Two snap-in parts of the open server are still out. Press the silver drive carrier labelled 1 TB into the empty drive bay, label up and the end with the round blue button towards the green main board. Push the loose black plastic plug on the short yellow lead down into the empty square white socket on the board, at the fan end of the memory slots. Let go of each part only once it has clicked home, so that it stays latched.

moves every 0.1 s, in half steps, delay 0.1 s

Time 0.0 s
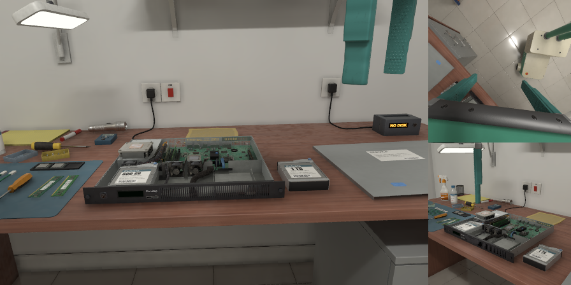C518 R550510347500600500431500428128e461459379

hold
R502508515501490499500e487486502
R503520538504472493500e471474506
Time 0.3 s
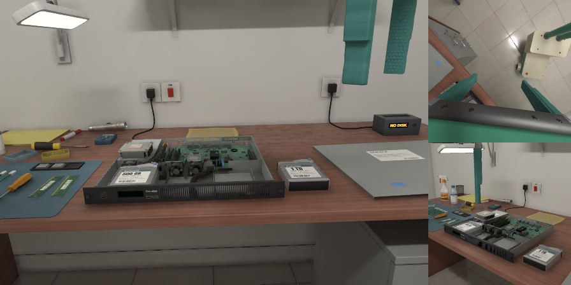C518 R551512349501600501435501424128e460458379

R506530559505456488500e461488510
R509536573505446486500
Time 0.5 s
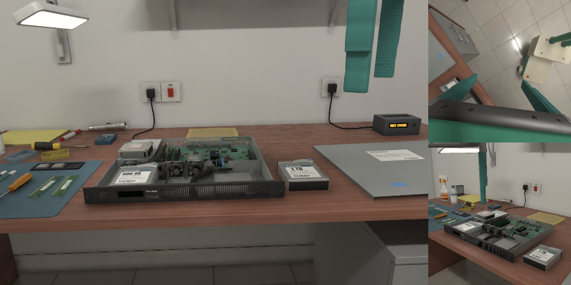C518 R551514354504600503445505416128e456456380

R510542582506442484500
R509542586506440484500
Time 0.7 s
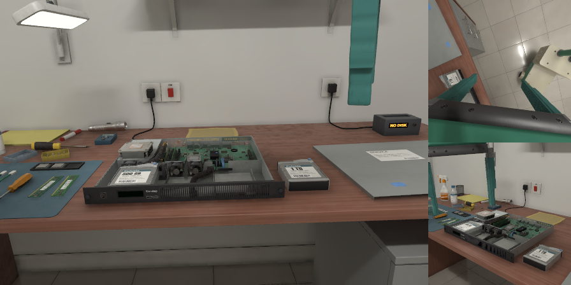C518 R552519363509599506466509407128e452458382

R509542586506438484500
R509542586506438484500
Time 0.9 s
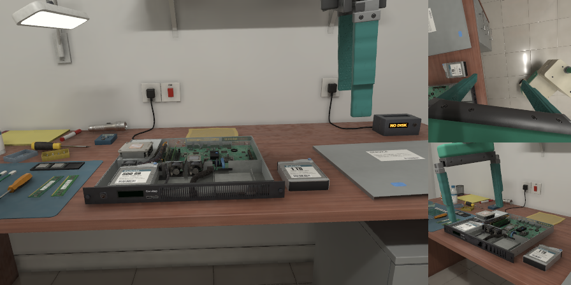C518 R553523373512599511489512401128e449461382

R510542584509440484500
R509542586509440484500
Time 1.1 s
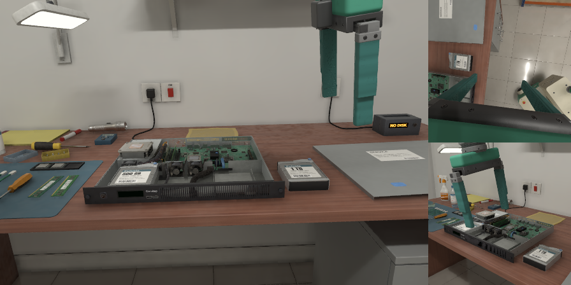C518 R554528382515598516513515402128e448463383

R507542585508440485500
R506540586508438485500e501536501
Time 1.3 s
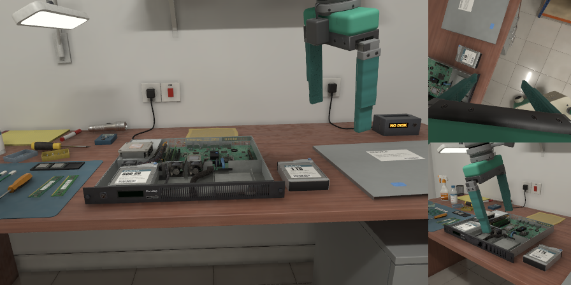C518 R555533391516596522536516408128e447466383

R504542585509438484500
R504542585509440484500
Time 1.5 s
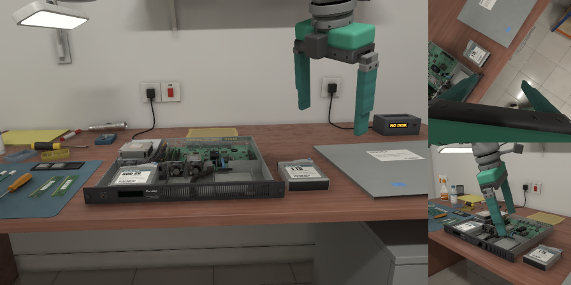C518 R555537401515595529557515419128e448470383

R506542583508440485500
R506542586508438485500
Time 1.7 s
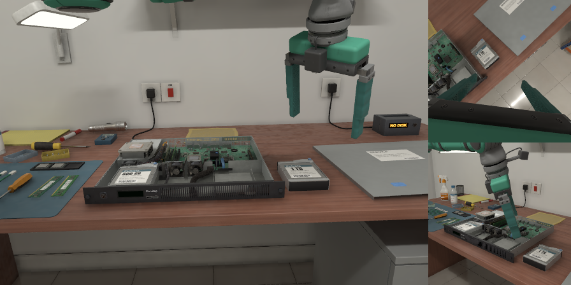C518 R556542410513593534575514435128e450474383

R504542585509438484500
R503540583509440484500
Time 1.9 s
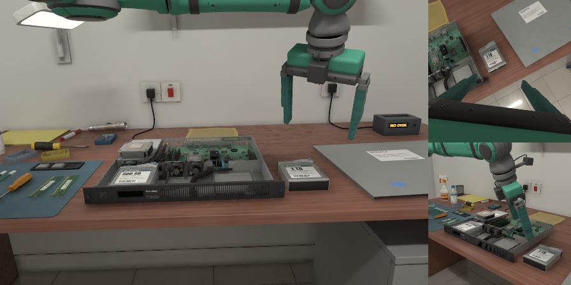C518 R556548422509591540591509460128e453477382

R504542582509440484500
R504544582508440485500
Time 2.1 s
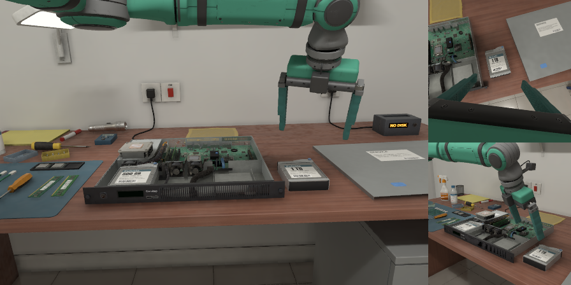C518 R557551429505590543597506476128e458481380

R506548580506452487500
R505556578504472493500
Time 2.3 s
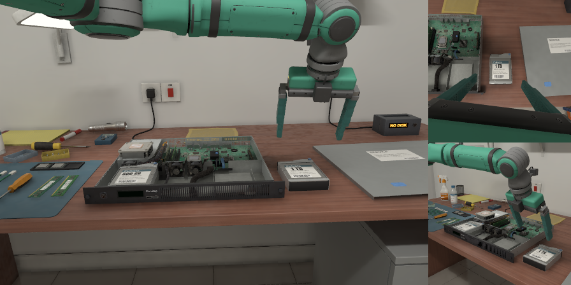C518 R557558440500589546600501498128e464484378

R505564569503488497500
R506572556
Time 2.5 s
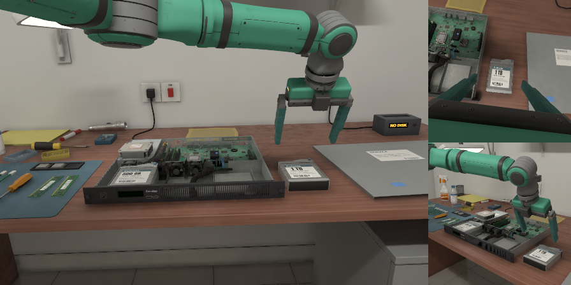C518 R558564445499589546600500501128e470488375

R505570537
R504560517
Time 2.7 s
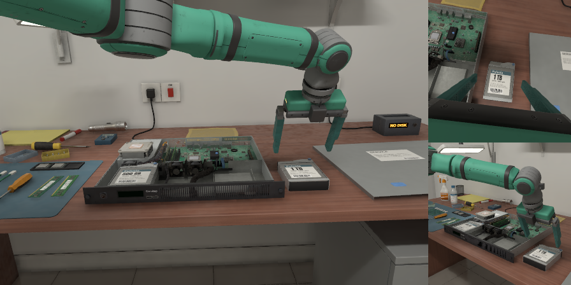C518 R558572450499589546600500502128e474492372

R503540506
R501516501
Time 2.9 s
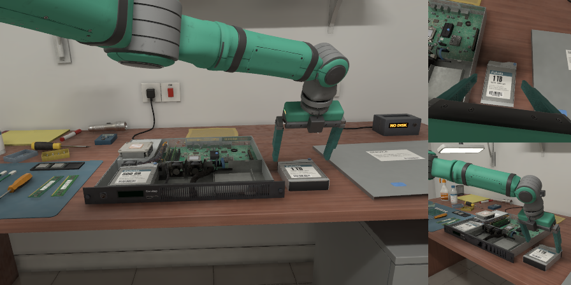C518 R558576451499589546600500501128e476494370

hold
hold
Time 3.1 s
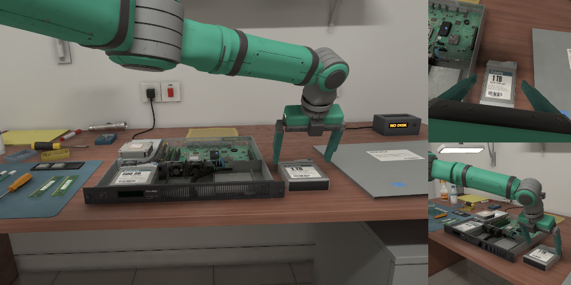C518 R558577451500588547600500501128e476494370

R501504499
R503520497
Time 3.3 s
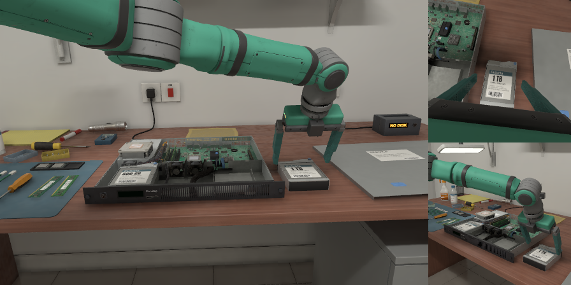C518 R558577451500588547600500501128e476494370

R504536493500498500500
R503540494
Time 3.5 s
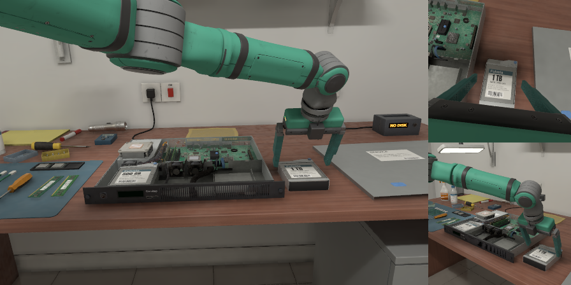C518 R558581450499589547600500502128e477496369

R503532497
R500520500
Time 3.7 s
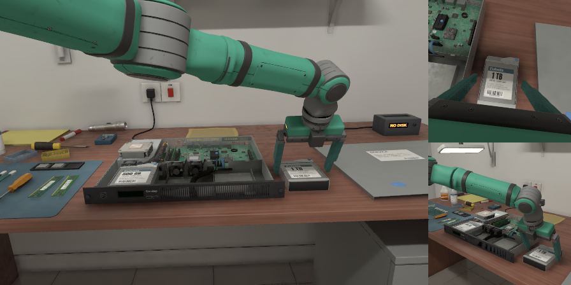C518 R559585450499588547600500502128e479498367

hold
hold
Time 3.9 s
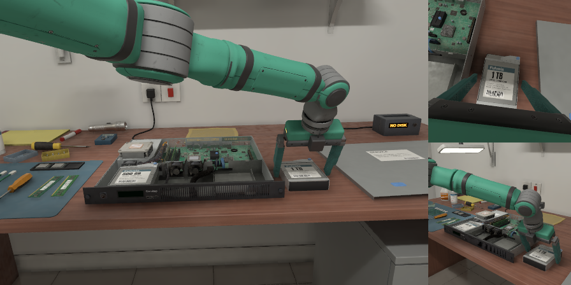C518 R559586450499588547600500502128e479499367

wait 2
R500498500500500500460
R500498500500500500460
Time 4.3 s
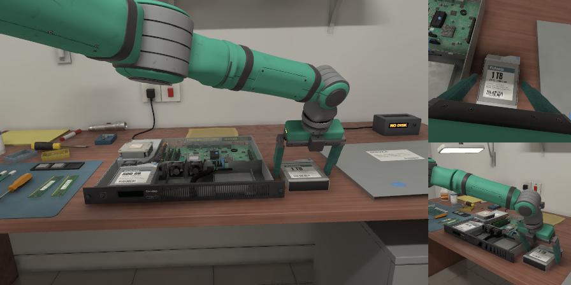C518 R559586450499588547600500502128e479499367

R500500500500500500460
R500500500500500500460
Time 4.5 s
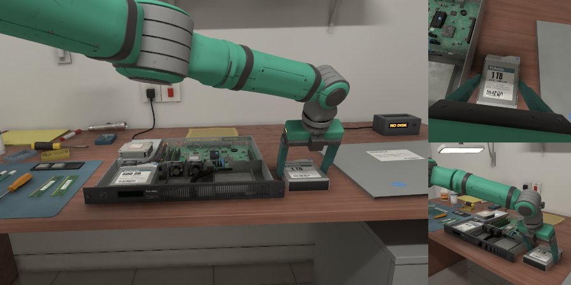C518 R559585450499588547600500502101e479499367

R500496500500500500490
R500476500500500500490
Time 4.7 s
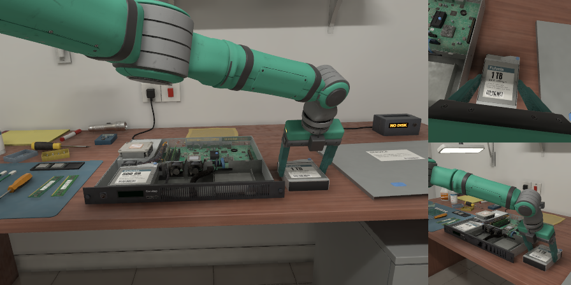C518 R559585450499588547600500502101e479499367

R497448500500500500490
R487424499
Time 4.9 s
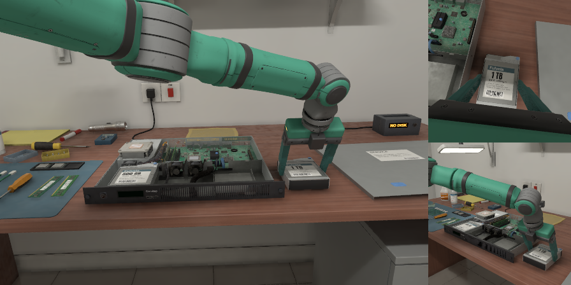C518 R559581450499589546600500502101e477496369

R470418494
R443440492
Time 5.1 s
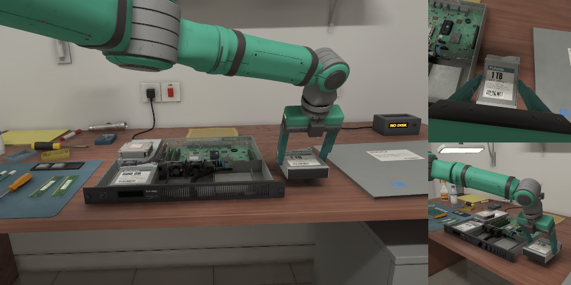C518 R556573449499588547600500502101e471492373

R417468490
R403488488
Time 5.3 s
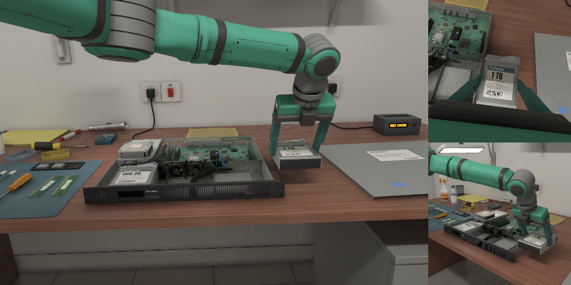C518 R547569448499588547600500502101e459491378

R401492484
R401496484
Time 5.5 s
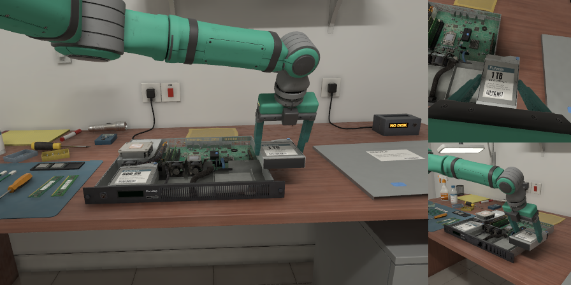C518 R534569446500588547600500502101e447491381

R403498485
R407498486
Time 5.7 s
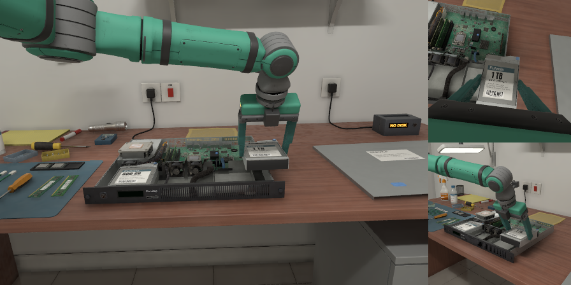C518 R526569445499588547600500502101e435491383

R417502487
R439512490
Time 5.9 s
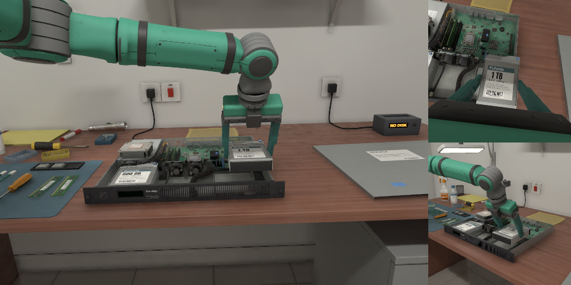C518 R515569443499588547600500502101e425491383

R463522493
R484516497
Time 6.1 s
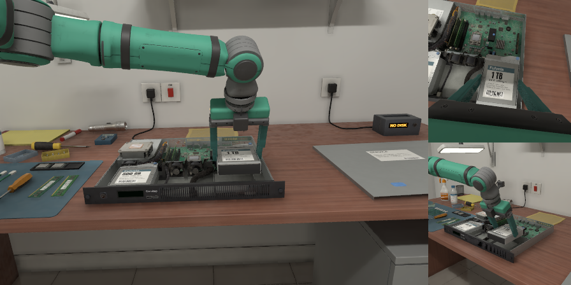C518 R512572442499589546600500502101e421493383

hold
hold
